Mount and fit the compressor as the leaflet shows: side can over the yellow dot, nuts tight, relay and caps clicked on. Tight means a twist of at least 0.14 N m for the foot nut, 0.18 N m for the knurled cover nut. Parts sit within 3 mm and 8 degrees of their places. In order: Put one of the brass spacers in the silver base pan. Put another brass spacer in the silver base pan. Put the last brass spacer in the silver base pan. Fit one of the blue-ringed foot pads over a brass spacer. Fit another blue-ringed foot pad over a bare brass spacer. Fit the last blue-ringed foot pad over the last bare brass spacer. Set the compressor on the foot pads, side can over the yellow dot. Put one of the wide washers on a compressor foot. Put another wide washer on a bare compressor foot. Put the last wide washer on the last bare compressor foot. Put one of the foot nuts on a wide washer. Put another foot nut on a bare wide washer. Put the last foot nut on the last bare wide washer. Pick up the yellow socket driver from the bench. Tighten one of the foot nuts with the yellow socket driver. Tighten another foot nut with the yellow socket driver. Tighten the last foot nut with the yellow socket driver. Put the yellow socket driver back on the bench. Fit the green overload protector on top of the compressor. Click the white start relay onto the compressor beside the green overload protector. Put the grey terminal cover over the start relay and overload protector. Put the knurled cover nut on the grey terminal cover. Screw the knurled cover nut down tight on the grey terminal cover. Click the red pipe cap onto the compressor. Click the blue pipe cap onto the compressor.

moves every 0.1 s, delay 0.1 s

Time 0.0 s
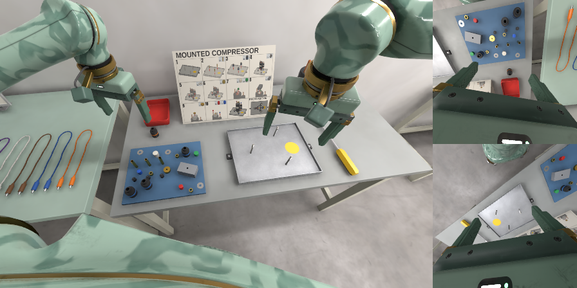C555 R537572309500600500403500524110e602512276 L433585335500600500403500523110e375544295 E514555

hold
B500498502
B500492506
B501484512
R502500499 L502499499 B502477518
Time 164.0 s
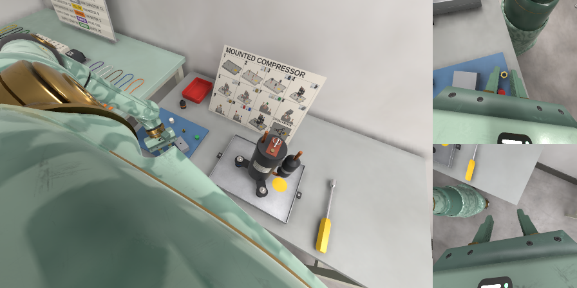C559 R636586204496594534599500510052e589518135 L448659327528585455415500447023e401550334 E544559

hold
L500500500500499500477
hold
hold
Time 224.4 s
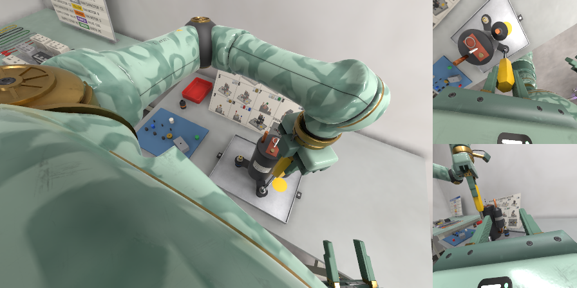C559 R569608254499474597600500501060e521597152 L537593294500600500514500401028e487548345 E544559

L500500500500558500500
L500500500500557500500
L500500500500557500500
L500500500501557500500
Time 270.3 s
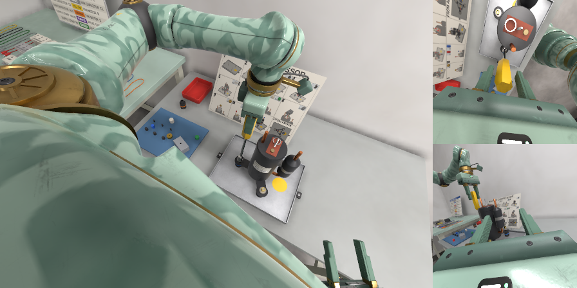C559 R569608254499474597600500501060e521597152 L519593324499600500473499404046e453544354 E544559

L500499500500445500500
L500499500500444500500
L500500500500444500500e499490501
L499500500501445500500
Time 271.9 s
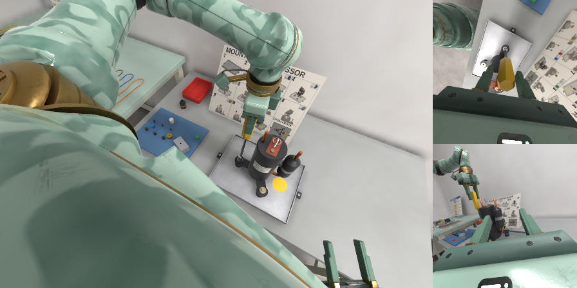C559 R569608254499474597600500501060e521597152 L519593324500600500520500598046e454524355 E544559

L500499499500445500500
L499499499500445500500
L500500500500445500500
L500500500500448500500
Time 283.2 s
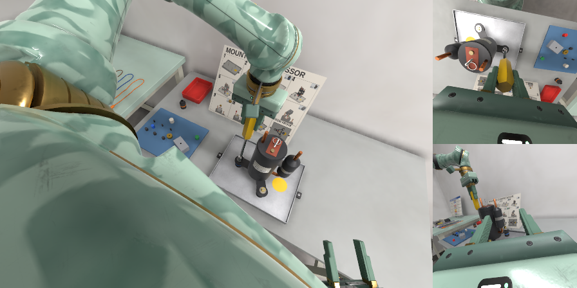C559 R569608254499474597600500501060e521597152 L519593324500600500419500558028e456515353 E544559

L500499500499553500500
L500499499499555499500
L500499499500556499500
L501499499499556499500
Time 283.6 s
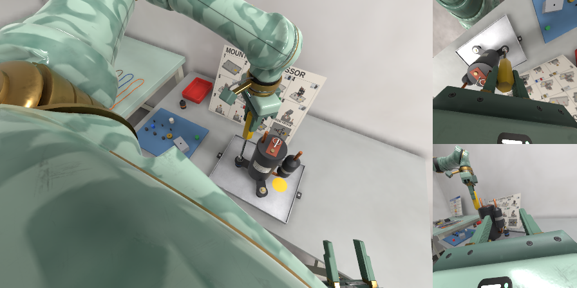C559 R569608254499474597600500501060e522597152 L518593324499600500480500598029e455520354 E544559

L501499499499555500500
L500499499499555500500
L500499499499555500500
L500499499499555499500
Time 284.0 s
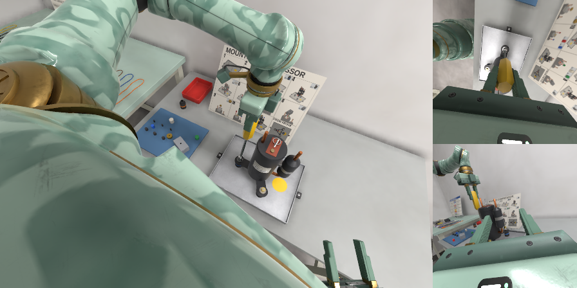C559 R569608254499474597600500501060e521597152 L518593324499600500558500582028e455525355 E544559

L500499499499555500500
L500499499499555500500
L500499499499555500500
L500499499499555500500
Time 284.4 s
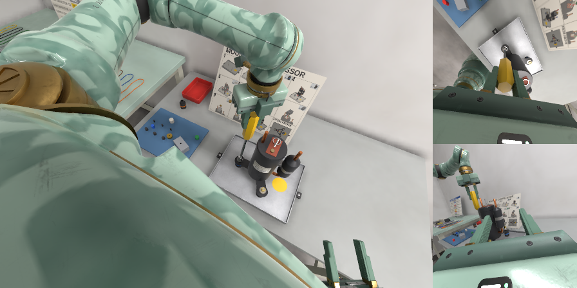C559 R569608254499474597600500501060e521597152 L519593324499600500599501516028e454530355 E544559

L500499499499555500500
L500499499499555499500
L500499499499556499500
L500499500500556499500
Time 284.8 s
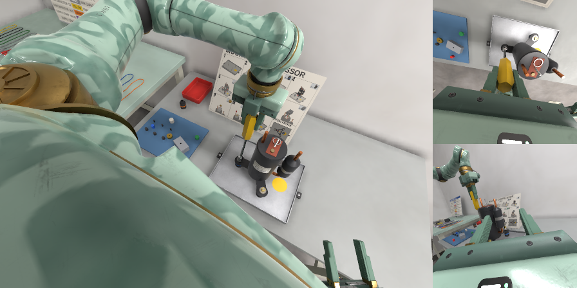C559 R569608254499474597600500501060e521597152 L518593324499600500580501440028e454535355 E544559

L500499500500555499500
L500499499499555499500
L500499499499555499500
L501499499499555500500
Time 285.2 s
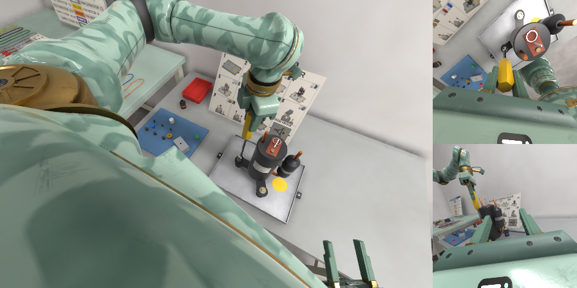C559 R569608254499474597600500501060e521597152 L518593324499600500511500401028e453540355 E544559

L501499499499555500500
L500499499499555499500
L500500499499555499500
L500500499499551500500
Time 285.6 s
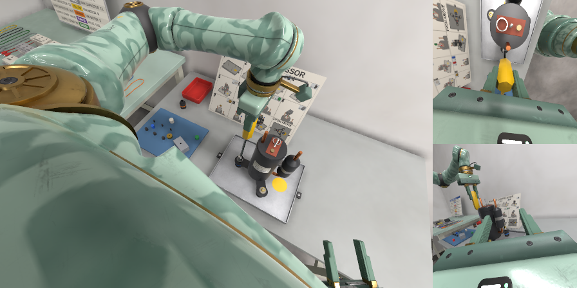C559 R569608254499474597600500501060e521597152 L518593324500600500437500423028e453545354 E544559

L500500499499533500500e502512497
L500500499499513500500
hold
hold
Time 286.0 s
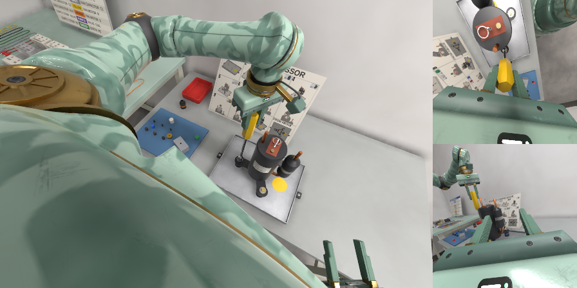C559 R569608254499474597600500501060e521597152 L519593324499600500412499453028e454550353 E544559

L500499500500500500517
hold
hold
hold
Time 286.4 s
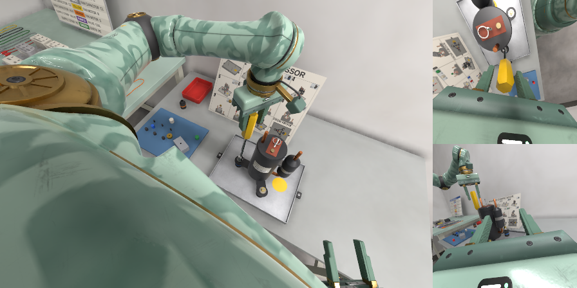C559 R569608254499474597600500501060e521597152 L519593324500600500411500454045e454550353 E544559

L500500499500496500500
L500500499500477500500
L500500500500457500500
L499500501500447500500
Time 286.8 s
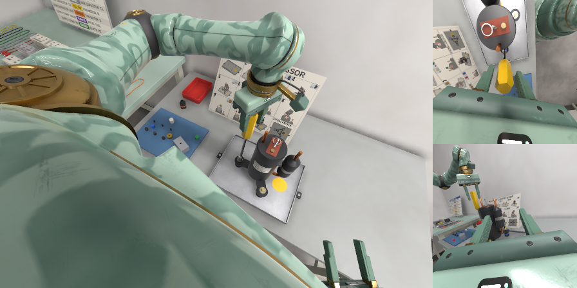C559 R569608254499474597600500501060e521597152 L519593324499600500424499435045e454549353 E544559

L499499500500445500500
L500499499500445500500
L500499499500445500500
L500500500500445500500
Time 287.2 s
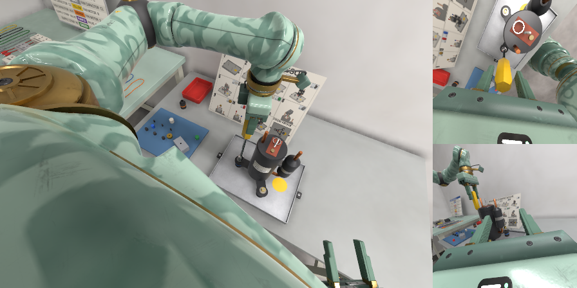C559 R569608254499474597600500501060e521597152 L519593324499600499493499400045e453543354 E544559

L500499500501444500500
L500499500501444500500
L500499500500445500500
L499500500500445500500
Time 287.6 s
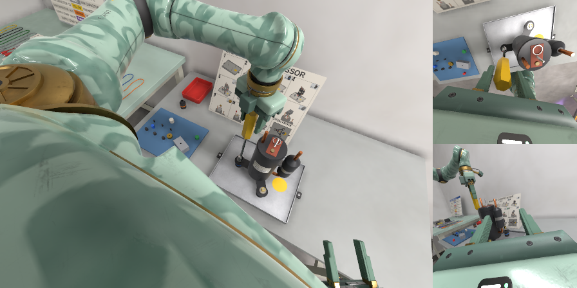C559 R569608254499474597600500501060e521597152 L519593324499600500567500426045e453537355 E544559

L499500500500445500500
L500500500500445500500
L500499500500444500500
L500499499500444500500
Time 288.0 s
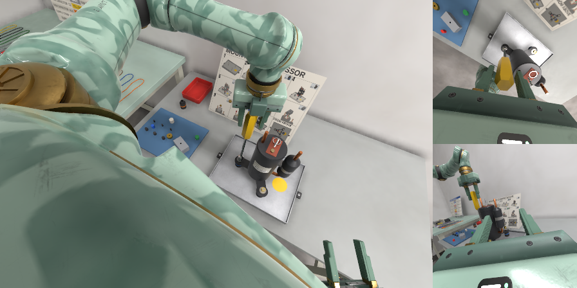C559 R569608254499474597600500501060e522597152 L519593324500600499600500497045e453532355 E544559

L500499499500445500500
L500500500500445501500
L500500500500445501500
L500499500500445500500
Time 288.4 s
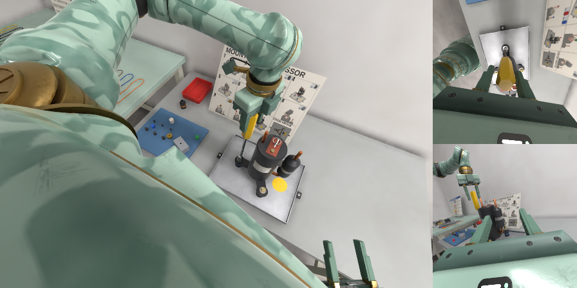C559 R569608254499474597600500501060e522597152 L519593324500600499571501570045e454527355 E544559

L500499500501445500500
L499500500500445500500
L499500500500445500500
L500499500500445500500
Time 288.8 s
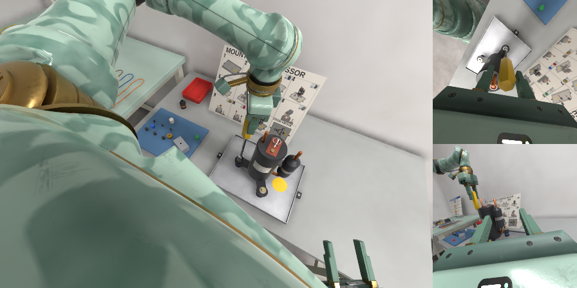C559 R569608254499474597600500501060e521597152 L519593324500600500509500600045e455522354 E544559

L500499499500445500500
L500500499500445500500
L500500500500448500500
L500499500500467500500
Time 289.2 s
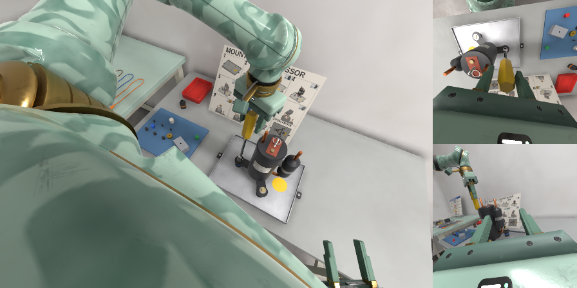C559 R569608254499474597600500501060e521597152 L519593324500600500428500569045e456517353 E544559

L500499500500487500500
hold
hold
L499500500500501500497
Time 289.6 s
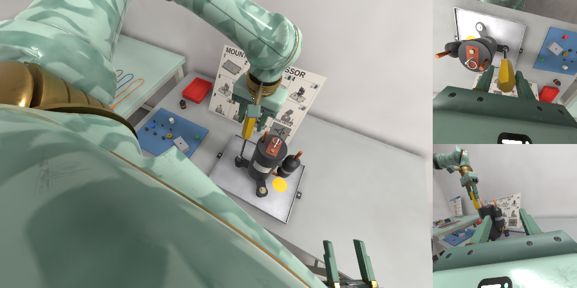C559 R569608254499474597600500501060e521597152 L519593324500600500415500553045e456515353 E544559

hold
L500500500500500500497
hold
L500499499500500500497
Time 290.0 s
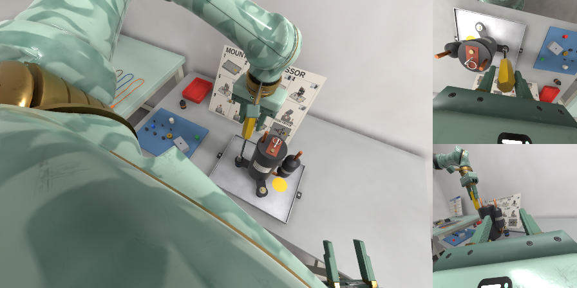C559 R569608254499474597600500501060e522597152 L519593324500600500415500553039e456515353 E544559

hold
L500500500500500500497
L500500500
L500500500500500500497
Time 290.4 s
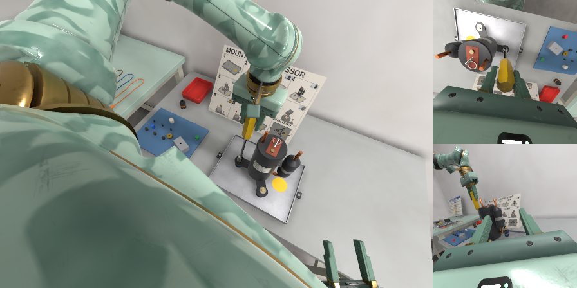C559 R569608254499474597600500501060e522597152 L519593324500600500415500553033e456515353 E544559

hold
L499499500500500500497
hold
L500499500500500500497
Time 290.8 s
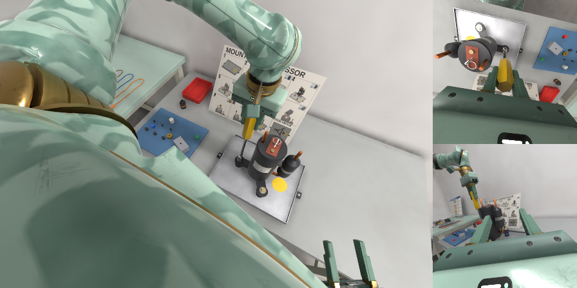C559 R569608254499474597600500501060e521597152 L518593324500600500415500553029e456515353 E544559

hold
L500500499500500500497
hold
L500499499500504500500
L500499500499522500500
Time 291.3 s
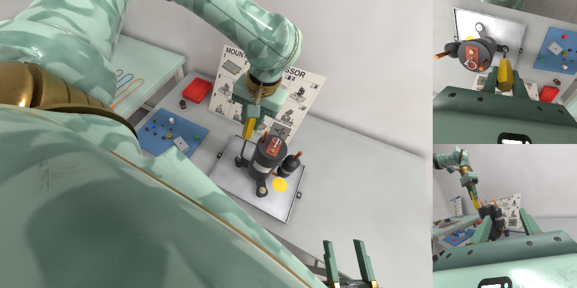C559 R569608254499474597600500501060e521597152 L518593324500600500415500553028e456515353 E544559

L500499500499543500500
L500500500499553500500
L500500499499555499500
L500500499499556499500
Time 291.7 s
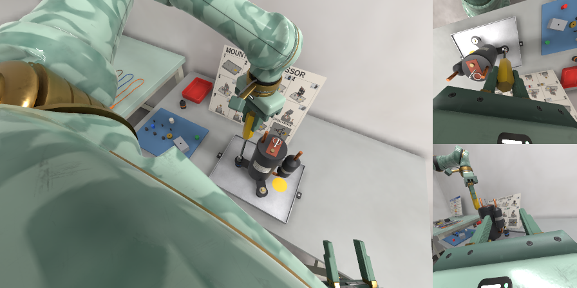C559 R569608254499474597600500501060e522597152 L518593324499600500452500588028e456518354 E544559

L501500499499556499500
L501500499499555500500
L500500499499555500500
L500500499499556500500
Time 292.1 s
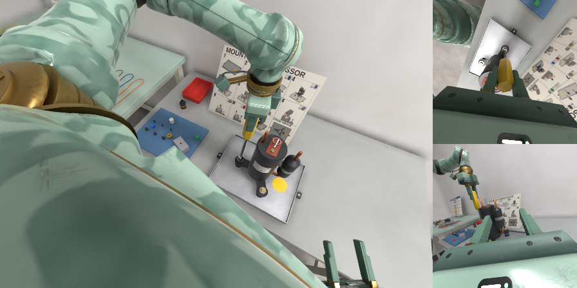C559 R569608254499474597600500501060e522597152 L519593324499600500530500595028e455524354 E544559

L500500499499556500500
L500500499499555500500
L500499499499555500500
L500499500499555500500
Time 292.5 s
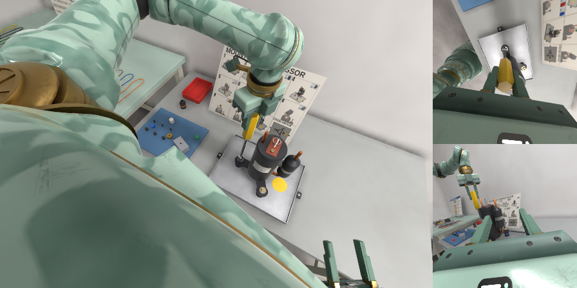C559 R569608254499474597600500501060e521597152 L519593324499600500590500544028e454529355 E544559

L500499500499556500500
L500499499499555500500
L500499499499555499500
L500499499499555499500
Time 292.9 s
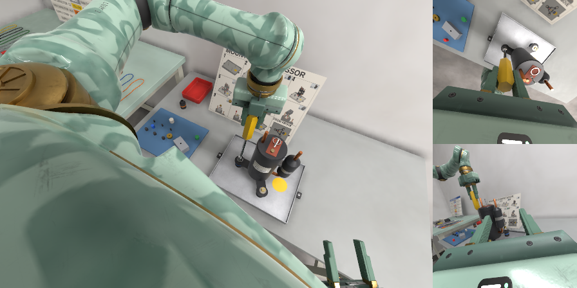C559 R569608254499474597600500501060e521597152 L519593324499600500594501466028e454534355 E544559

L500500499500556499500
L501500499500556499500
L501499500499555500500
L500499500499555500500
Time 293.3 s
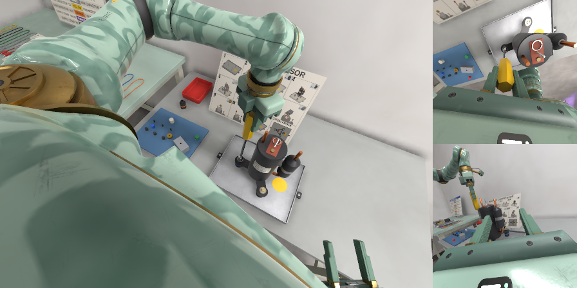C559 R569608254499474597600500501060e522597152 L518593324499600501540501408028e454539355 E544559

L500499499499555499500
L500499499499555499500
L500499499499555500500
L500500499499556500500
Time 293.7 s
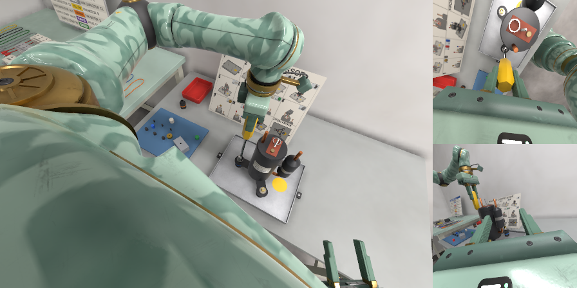C559 R569608254499474597600500501060e522597152 L519593324499600500462500408028e453544354 E544559

L500500499499552500500
L500500499499533500500
L500499499499513500500
hold
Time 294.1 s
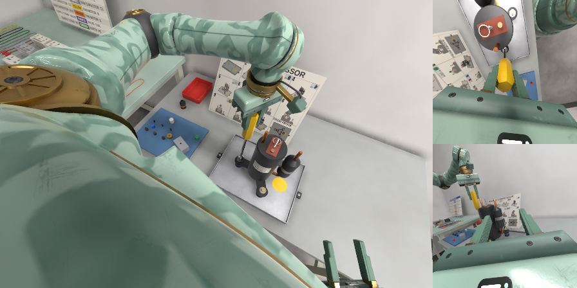C559 R569608254499474597600500501060e522597152 L519593324499600500412500452028e454548353 E544559

hold
L500499500500499500517
hold
hold
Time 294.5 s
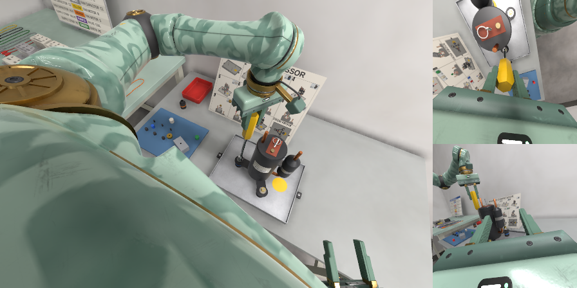C559 R569608254499474597600500501060e521597152 L519593324499600500411499454029e454549353 E544559

hold
L500500499500497500500
L500500499500478500500e499498501
L500500500500457500500
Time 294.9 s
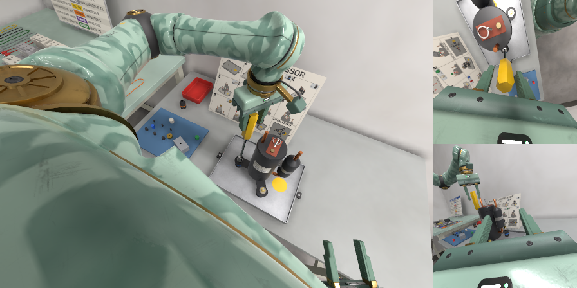C559 R569608254499474597600500501060e521597152 L519593324499600500412499453045e454548353 E544559

L499500500500447500500
L499500500500445499500
L500499500500445499500
L500499500500444500500
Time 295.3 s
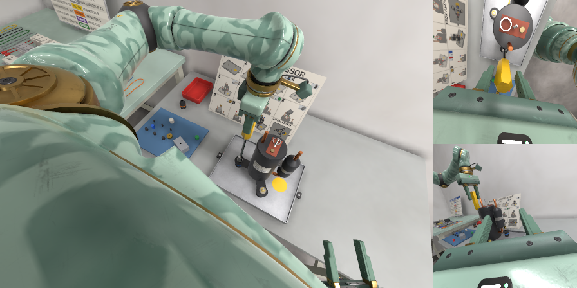C559 R569608254499474597600500501060e521597152 L518593324500600500463500407045e453544354 E544559

L500499500500444500500
L500500500500445500500
L499500499500445500500
L499499500500445500500
